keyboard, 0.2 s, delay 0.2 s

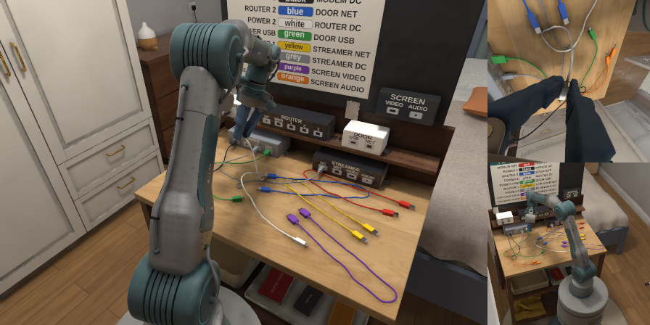R -39 490 877, -33 94 -12, -74 -34 -58, 11. Base. Camera 645, -3 56 83, 100 5 0

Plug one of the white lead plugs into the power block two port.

> a2 f3 w29 e13 x5
